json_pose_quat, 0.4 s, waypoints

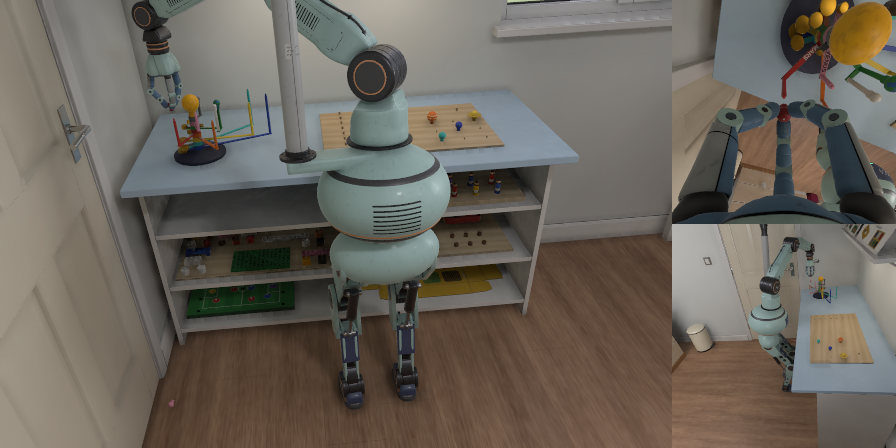R 305 554 998, 0 0 -100, -13 -99 0, 11, tips 0 -14 146, 12 7 146, -12 6 146. Base. Camera -1275 254 1536, 84 -9 -54, -14 -99 -5
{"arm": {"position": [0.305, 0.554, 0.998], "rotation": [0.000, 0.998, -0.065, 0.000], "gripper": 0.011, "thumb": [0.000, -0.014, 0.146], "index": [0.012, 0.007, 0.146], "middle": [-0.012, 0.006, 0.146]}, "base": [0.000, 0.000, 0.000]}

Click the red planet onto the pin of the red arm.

{"arm": {"position": [0.306, 0.554, 0.976], "gripper": 0.000, "thumb": [0.000, -0.001, 0.139], "index": [-0.005, -0.003, 0.135], "middle": [0.005, -0.004, 0.135]}}
